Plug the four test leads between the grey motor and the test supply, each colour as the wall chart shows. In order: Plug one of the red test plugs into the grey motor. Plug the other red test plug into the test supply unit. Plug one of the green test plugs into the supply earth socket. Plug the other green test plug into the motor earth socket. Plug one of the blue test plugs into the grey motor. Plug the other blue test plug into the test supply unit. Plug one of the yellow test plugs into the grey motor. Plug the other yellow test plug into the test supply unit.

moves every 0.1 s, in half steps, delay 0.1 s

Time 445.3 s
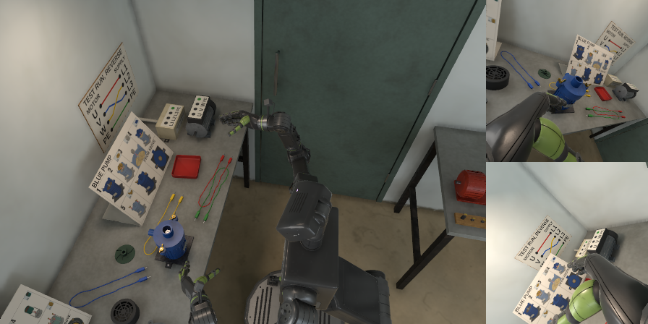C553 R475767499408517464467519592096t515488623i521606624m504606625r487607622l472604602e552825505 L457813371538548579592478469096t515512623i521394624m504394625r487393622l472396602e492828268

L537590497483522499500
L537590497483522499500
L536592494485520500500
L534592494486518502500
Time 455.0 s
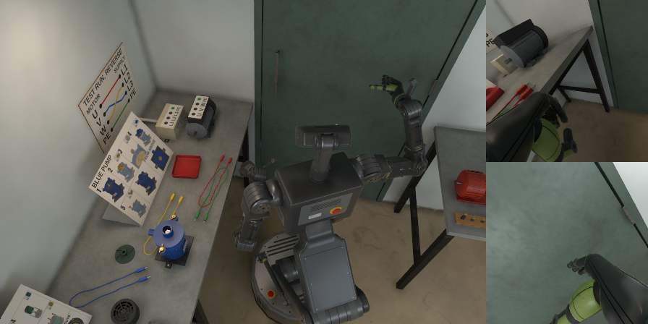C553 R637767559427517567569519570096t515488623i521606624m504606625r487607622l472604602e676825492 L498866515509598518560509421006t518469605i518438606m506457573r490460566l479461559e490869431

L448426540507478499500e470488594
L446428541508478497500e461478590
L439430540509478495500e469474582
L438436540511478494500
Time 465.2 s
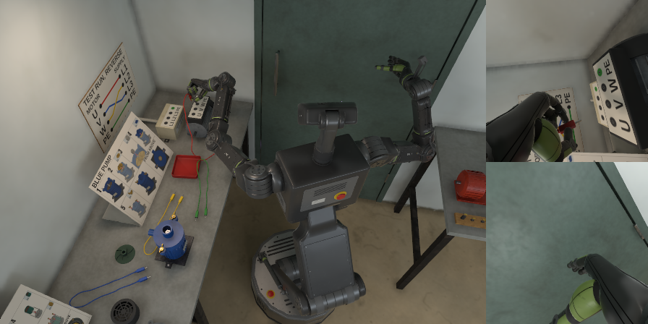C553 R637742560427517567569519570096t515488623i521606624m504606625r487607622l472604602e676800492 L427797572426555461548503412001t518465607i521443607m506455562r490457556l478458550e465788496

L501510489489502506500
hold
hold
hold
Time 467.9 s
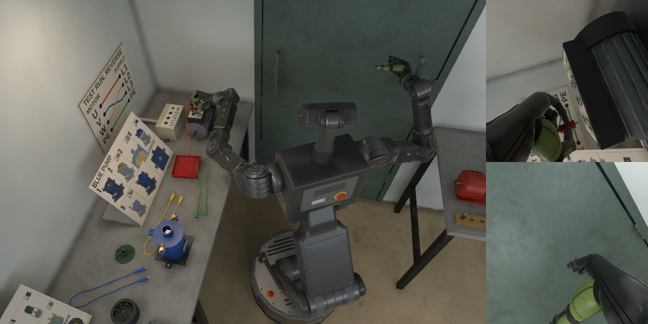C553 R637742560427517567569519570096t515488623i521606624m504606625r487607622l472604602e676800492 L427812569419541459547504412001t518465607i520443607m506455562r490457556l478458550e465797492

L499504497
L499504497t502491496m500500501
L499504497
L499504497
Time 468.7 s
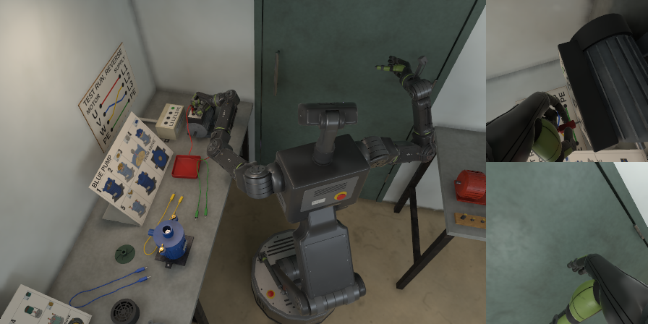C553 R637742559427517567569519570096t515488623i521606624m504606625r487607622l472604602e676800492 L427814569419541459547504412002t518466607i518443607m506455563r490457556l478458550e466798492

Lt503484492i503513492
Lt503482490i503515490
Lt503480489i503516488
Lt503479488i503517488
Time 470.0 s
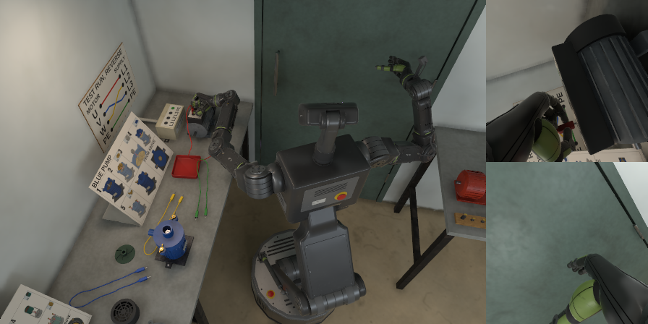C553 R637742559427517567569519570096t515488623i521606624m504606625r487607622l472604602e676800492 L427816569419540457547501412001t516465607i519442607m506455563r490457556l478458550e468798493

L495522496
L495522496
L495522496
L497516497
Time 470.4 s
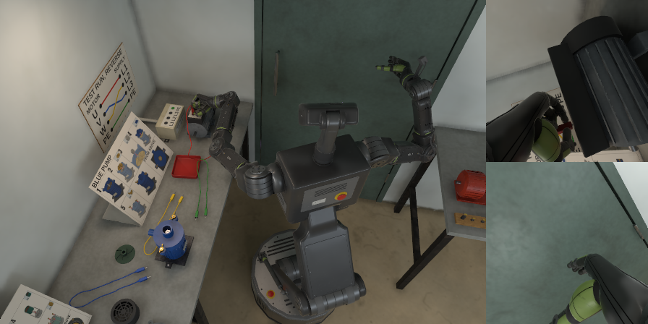C553 R637742559427517567569519570096t515488623i521606624m504606625r487607622l472604602e676800492 L427818569419540457547501412001t515465607i519442607m506455563r490457556l478458550e468798493

L497520497
hold
hold
Lt508480488i504518487
hold
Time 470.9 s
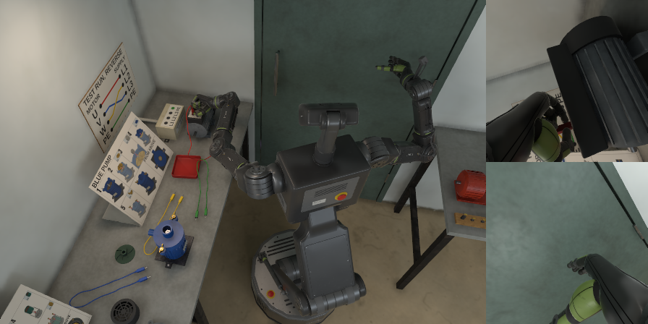C553 R637742559427517567569519570096t515488623i521606624m504606625r487607622l472604602e676800492 L427818569419540457547502412001t515465607i519442607m506455563r490457556l478458550e468798493

hold
hold
L497510497498500499500
L496504498500498500500t506484492i503514491
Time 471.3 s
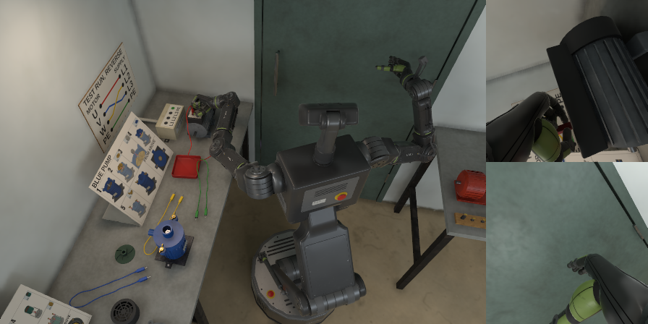C553 R637742559427517567569519570096t515488623i521606624m504606625r487607622l472604602e676800492 L427818569419540457547501412002t516465607i519442607m506455563r490457556l478458550e468798493

L496502498t502494498i501505498
Lt500501500i500499500
Lt499503500i499497500
Lt500505500i499494500
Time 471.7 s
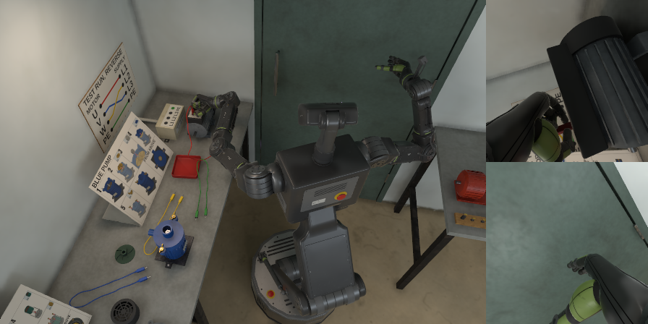C553 R637742560427517567569519570096t515488623i521606624m504606625r487607622l472604602e676800492 L427818569419540457548502412004t515467607i518442607m506455563r490457556l478458550e468798493

Lt501506500i499493500m500501505r500502504l500502504
Lt502504500m500500506r500501503l500501503
Lt502501500i500498501m500500506r500502506l501502505
Lm500500506l501501503
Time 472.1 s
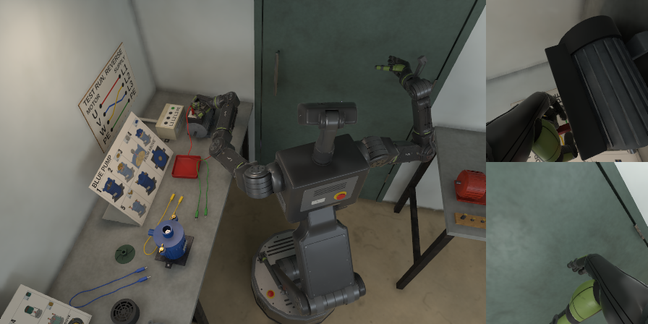C553 R637742560427517567569519570096t515488623i521606624m504606625r487607622l472604602e676800492 L427818569419540457548502412012t517473607i518435607m506455569r490459560l478460554e468798493

Lm500501505
L503498499t500499499r500500502l500500502
L520494509r500500502
L538488518503500499500m500500501l500500502
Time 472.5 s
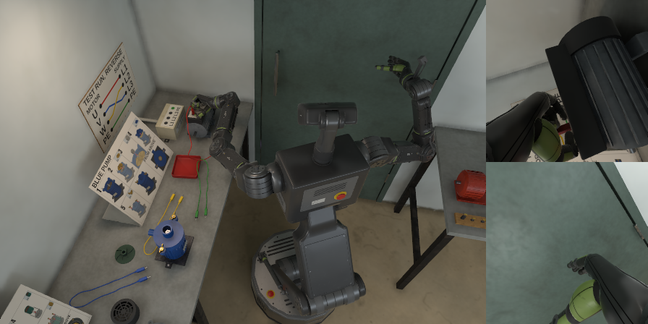C553 R636742560427517567569519570096t515488623i521606624m504606625r487607622l472604602e676800492 L429818570419540457548502412011t517471606i518435608m506456574r490460563l478461557e470798494

L543476516510500489500r500500502
L541468508516498479500r500500502l501500502
L535468496522496472500
L533476486524496472500
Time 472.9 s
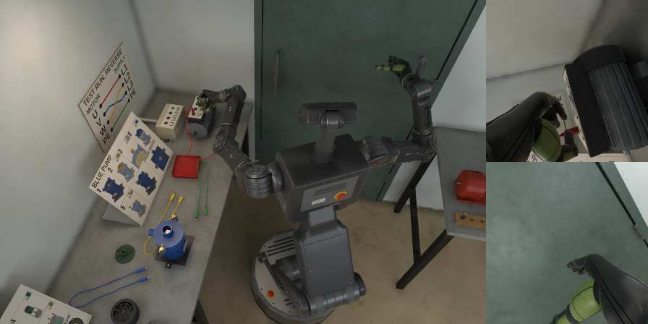C553 R637742560427517567569519570096t515488623i521606624m504606625r487607622l472604602e676800492 L439813573426555461549505413010t517471606i518435608m506456574r490460566l479461559e472796496

L532486479524496472500
L532494478524496472500
L532500473524494472500e485522480
L532506469524494472500
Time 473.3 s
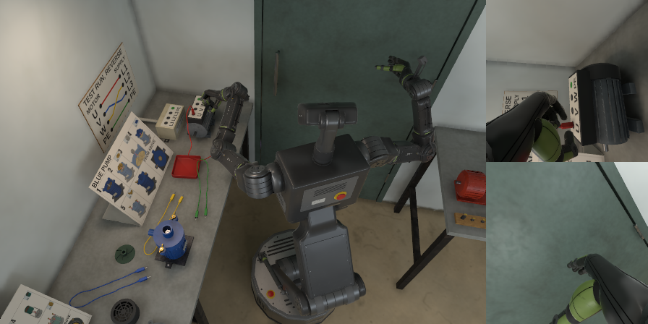C553 R637742560427517567569519570096t515488623i521606624m504606625r487607622l472604602e676800492 L447813569442576471554509416010t517471606i518435608m506456574r490460566l479461560e468801492

L531514466522494472500
L530522463522494472500
L531526461524494472500
L529530461524494472500
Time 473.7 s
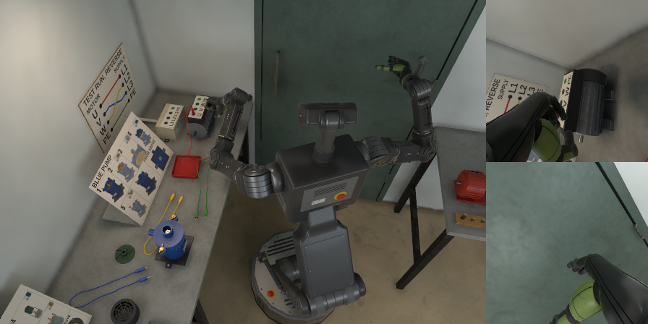C553 R637742560427517566569519570096t515488623i521606624m504606625r487607622l472604602e676800492 L455818562461591485559512420010t517471606i518435608m506456574r490460566l479461560e467811484

L526536459522492471500
L523540460522492472500
L521542464523494473500
L520544465524494472500
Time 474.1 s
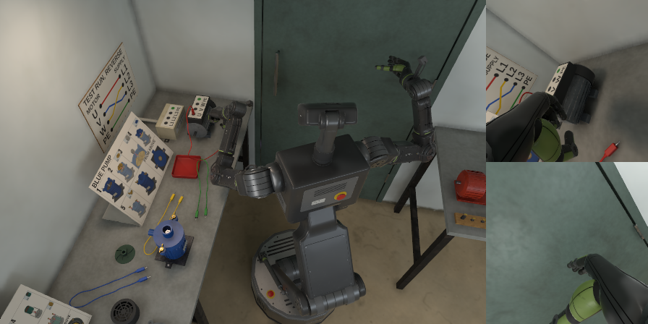C553 R637742560427517566569519570096t515488623i521606624m504606625r487607622l472604602e676800492 L462827554482598501566512426010t517471606i518435608m506456574r490460566l479461560e468823473

L516548466522492471500
L512548468522492472500
L508550473523492473500
L504550478523492473500
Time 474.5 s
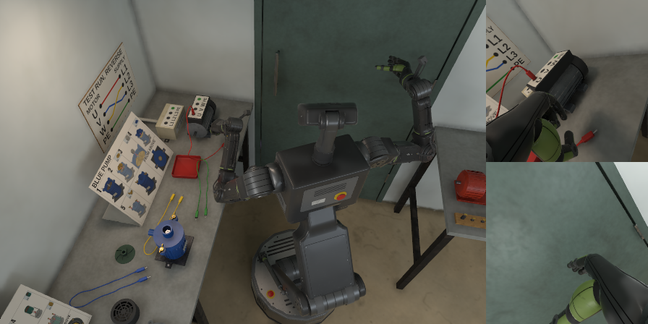C553 R637742560427517566569519570096t515488623i521606624m504606625r487607622l472604602e676800492 L466838548503598517572510432010t517471606i518435608m506456574r490460566l479461560e472833458

L499550482522490471500e518528433
L497550488522490471500
L492542494520492476500
L491536500517494482500
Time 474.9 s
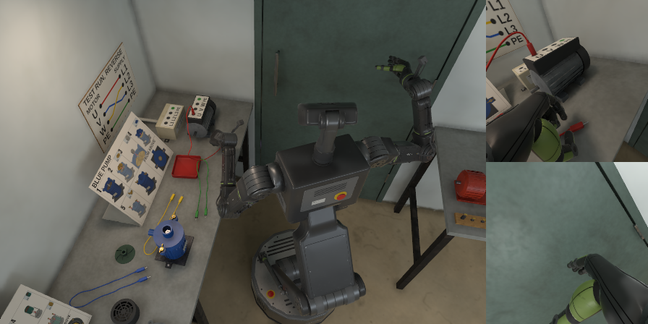C553 R637742559427517566569519570096t515488623i521606624m504606625r487607622l472604602e676800492 L466848546521592534578504438010t517471606i518435608m506456574r490460566l479461560e476838445

L490526502514494484500
L493518501510496489500
hold
L498500499501500498500
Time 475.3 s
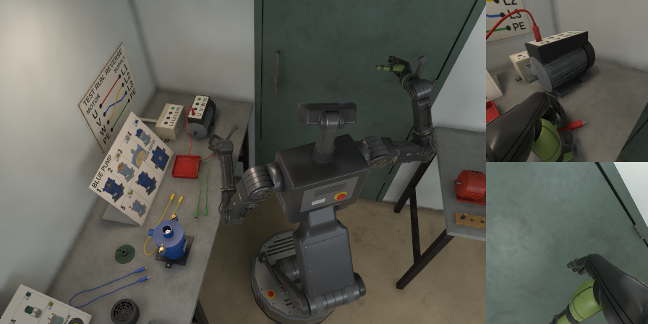C553 R637742559427517567569519570096t515488623i521606624m504606625r487607622l472604602e676800492 L465853547528587541580502441010t517471606i518435608m506456574r490460566l479461560e478840441

L498498499
hold
hold
hold
L498500499
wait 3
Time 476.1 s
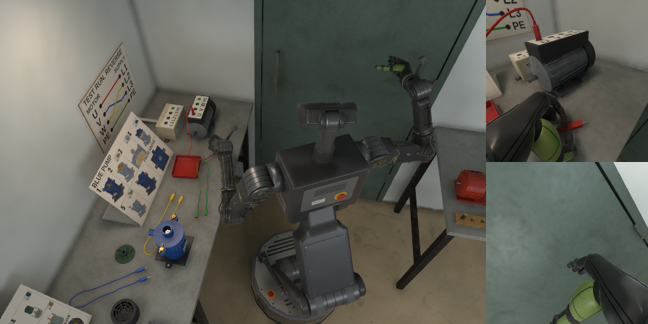C553 R637742559427517567569519570096t515488623i521606624m504606625r487607622l472604602e676800492 L465853548528587541580502441010t517471606i518435608m506456574r490460566l479461560e478840442

L499500502
L499502506500504500500
L500502509500506500500
L500502509500506500500
L502502510
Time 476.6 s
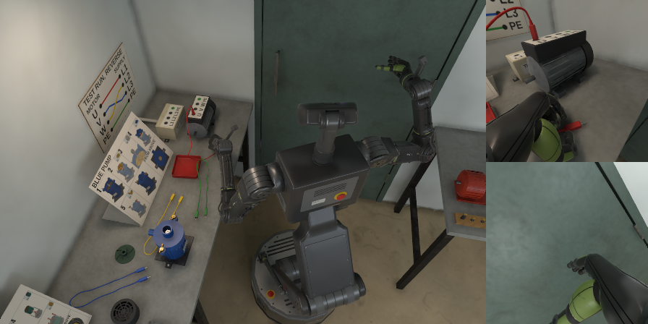C553 R637742559427517567569519570096t515488623i521606624m504606625r487607622l472604602e676800492 L465853549529587540579502438010t517471606i518435608m506456574r490460566l479461560e478839443

L500504509500504500500
L500504509501506498500
L500502509503506499500
L501502507502506501500
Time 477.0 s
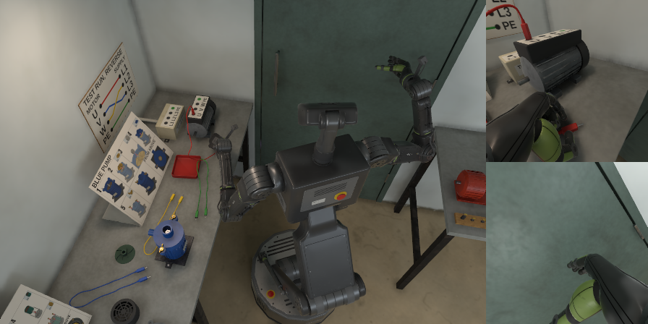C553 R637742560427517567569519570096t515488623i521606624m504606625r487607622l472604602e676800492 L466854552531587539576502435010t517471606i518435608m506456574r490460566l479461560e477839444

L500506504
L500508500
L499508497
L499508497
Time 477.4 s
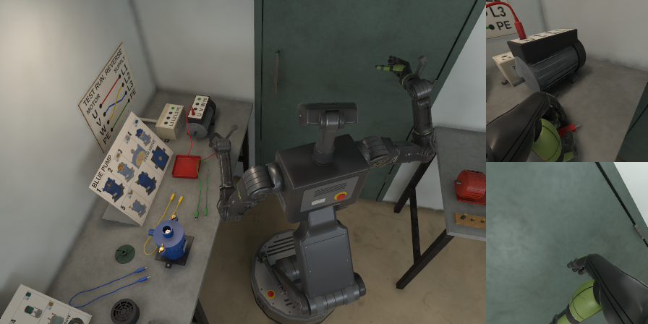C553 R637742560427517567569519570096t515488623i521606624m504606625r487607622l472604602e676800492 L466856552532587539575502434010t517471606i518435608m506456574r490460566l479461560e477839444

L498508499
L498510499
L498510499
L499508497
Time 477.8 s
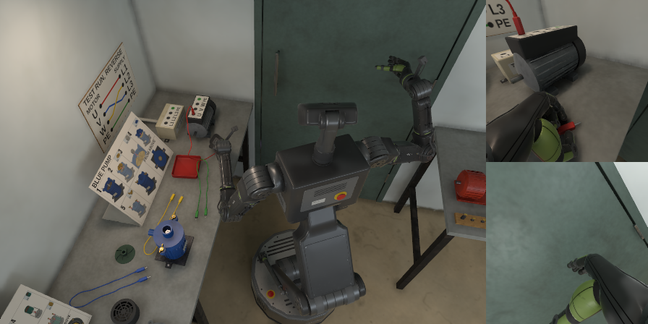C553 R637742559427517567569519570096t515488623i521606624m504606625r487607622l472604602e676800492 L466858553532587539575502434010t517471606i518435608m506456574r490460566l479461560e477839444

L499498497
hold
hold
hold
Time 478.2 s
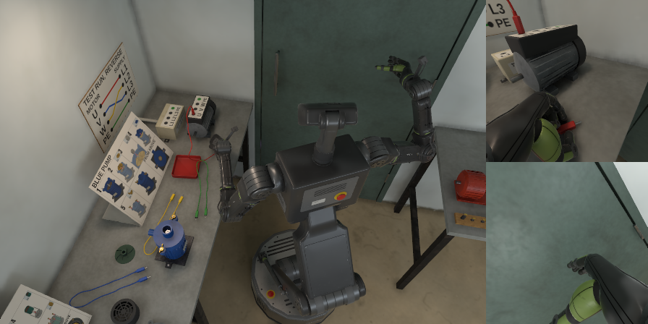C553 R637742559427517567569519570096t515488623i521606624m504606625r487607622l472604602e676800492 L466858552531587539575502434010t517471606i518435608m506456574r490460566l479461560e477839444

hold
hold
L498500499t500495500i500505500
L498502499
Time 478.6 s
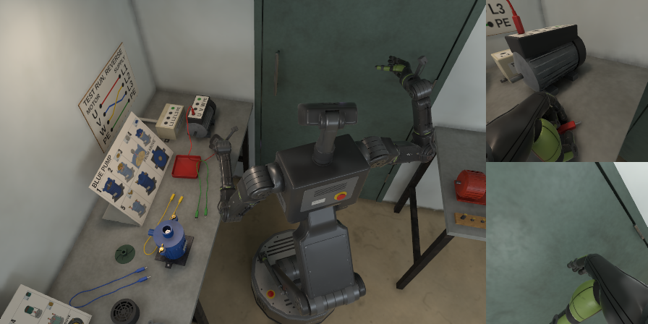C553 R637742559427517567569519570096t515488623i521606624m504606625r487607622l472604602e676800492 L466858552532587539575502434010t517471606i518435608m506456574r490460566l479461560e477839444

Li500505500
L499500497t500503500i501505500
L499494497i501505500
L498486499i501505500
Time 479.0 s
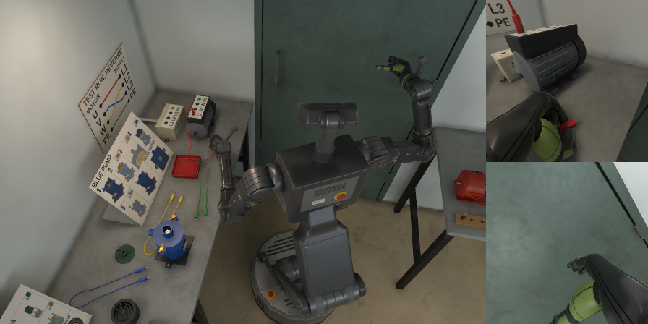C553 R637742559427517567569519570096t515488623i521606624m504606625r487607622l472604602e676800492 L466858552532587539575502434004t517469606i518442608m506456574r490460566l479461560e477839444

L498474499i500505500
L498466499i500501499
L498460499t501491497i501507495m500500498r500500499l500500499
L499458497t500496500i500503500m499500500r501500500l500501500
